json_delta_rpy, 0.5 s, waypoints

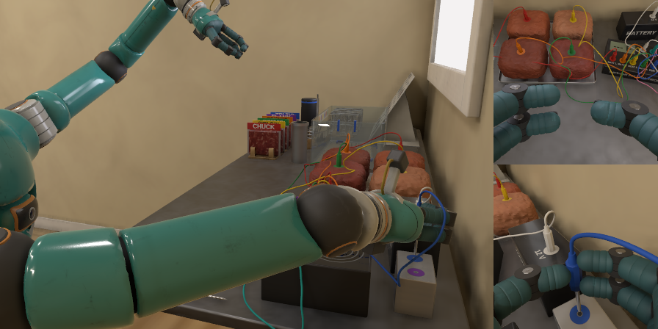R 803 -236 125, 77 59 -25, 60 -80 -3, 5, tips 0 -12 130, 12 9 130, -12 10 131. L 596 293 348, 66 -35 -66, -48 -88 0, 22, tips 0 20 130, 12 -20 131, -12 -19 130. Base. Camera 502 -750 346, 10 96 -26, 99 -11 -1

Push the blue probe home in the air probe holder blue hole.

{"right": {"position": {"x": 0.2, "y": 0.3, "z": -11.9}, "grip": 0.00, "thumb": {"thumb_x": 0.0, "thumb_y": 15.1, "thumb_z": -10.2}, "index": {"index_x": 0.0, "index_y": -12.3, "index_z": -7.6}, "middle": {"middle_x": 0.0, "middle_y": -14.8, "middle_z": -9.0}}, "left": {"position": {"x": -0.1, "y": 0.0, "z": 0.1}, "thumb": {"thumb_x": 0.0, "thumb_y": -0.2, "thumb_z": -0.1}, "index": {"index_x": 0.0, "index_y": -0.4, "index_z": -0.8}, "middle": {"middle_x": 0.0, "middle_y": 0.1, "middle_z": 0.1}}, "base": {"forward": 0.0, "left": 0.2, "turn_left": 0.0}}
